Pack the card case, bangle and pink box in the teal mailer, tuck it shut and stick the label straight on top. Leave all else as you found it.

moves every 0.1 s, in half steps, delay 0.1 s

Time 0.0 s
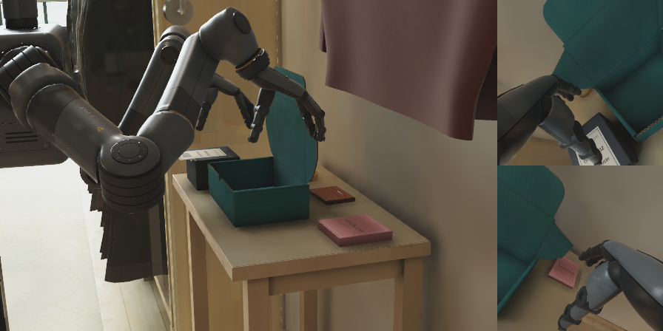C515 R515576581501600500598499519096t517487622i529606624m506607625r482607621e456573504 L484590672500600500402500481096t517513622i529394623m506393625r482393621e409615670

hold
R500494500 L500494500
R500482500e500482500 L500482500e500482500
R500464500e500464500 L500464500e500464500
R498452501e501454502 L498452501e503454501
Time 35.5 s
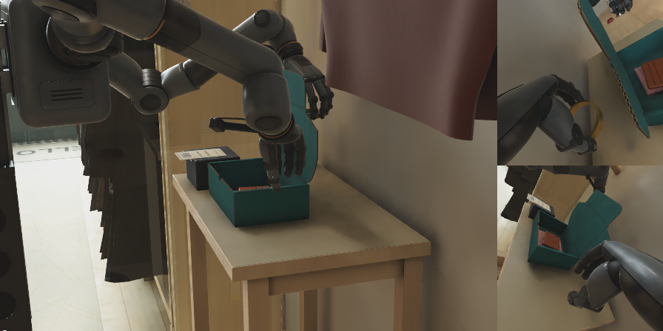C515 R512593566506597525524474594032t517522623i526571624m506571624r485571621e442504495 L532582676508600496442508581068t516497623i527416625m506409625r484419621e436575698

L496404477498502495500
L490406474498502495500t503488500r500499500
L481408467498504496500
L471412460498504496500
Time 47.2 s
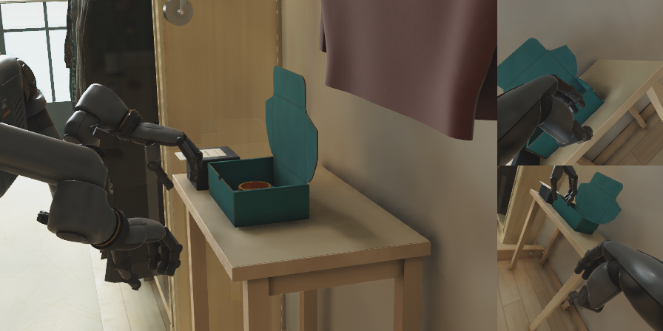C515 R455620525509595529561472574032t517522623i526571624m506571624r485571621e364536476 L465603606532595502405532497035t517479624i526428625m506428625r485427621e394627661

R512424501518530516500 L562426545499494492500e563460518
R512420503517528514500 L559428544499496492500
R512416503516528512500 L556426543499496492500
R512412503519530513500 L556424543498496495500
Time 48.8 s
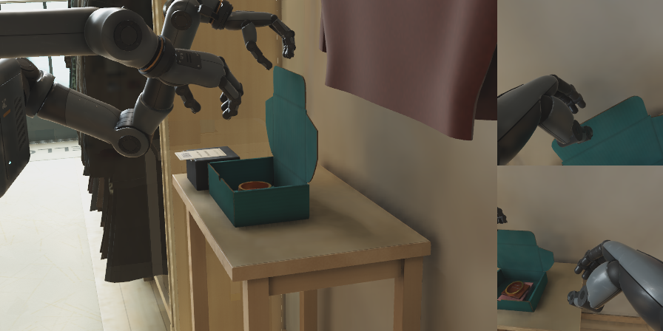C515 R487554551510579560599485503032t517522623i526571624m506571624r485571621e381529478 L516548642547587487413543476035t517479624i526427625m506428625r485427621e430594663

R578488570504502498500e649606490
R578492572e643598515 L499500498
R580498576502498499500e632572540
R581506573503496501500
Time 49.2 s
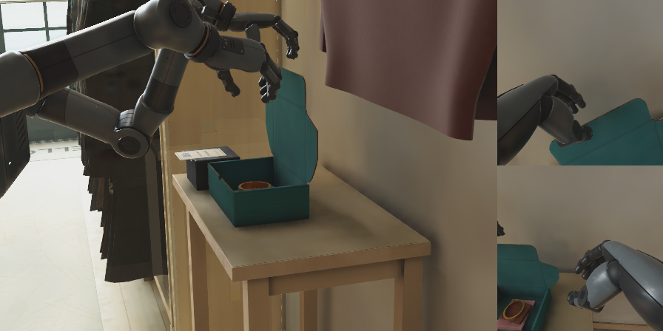C515 R501551564511578561599485502032t517522623i526571624m506571624r485571621e405545477 L517548641548587487413544476035t517479624i526427625m506428625r485427621e430594663

R583518568504494500500
R586530560509490500500
R581550545512488501500 L500500500
R574568533515488504500 L500500500
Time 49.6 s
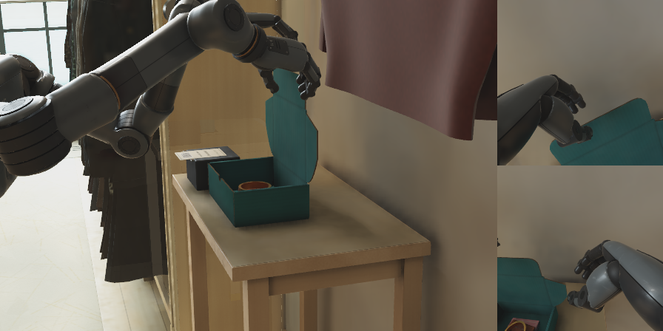C515 R519553578506575565599486507032t517522623i526571624m506571624r485571621e427556490 L517548642548587487413544476035t517479624i526427625m506428625r485427621e430594663

R559580533518492507500
R540578541518498507500
R518564540514502507500
R504544533510504507500e504516509
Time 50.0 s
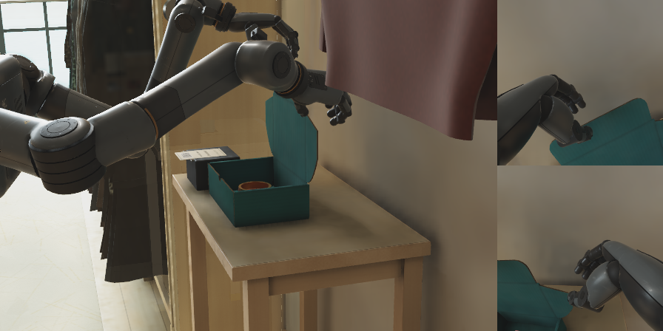C515 R531567586498566575599490511032t517522623i526571624m506571624r485571621e435565499 L517548642548587487413544476035t517479624i526427625m506428625r485427621e430594663

R497522519e502508504
Re500502500
hold
hold
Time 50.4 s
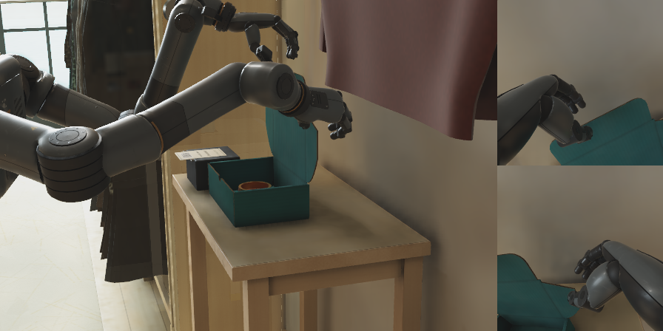C515 R532573591498563578599493509032t517522623i526571624m506571624r485571621e436568501 L517548642548587487413544476035t517479624i526427625m506428625r485427621e430594663

L503512497
L504524494
L507534490
L507534490
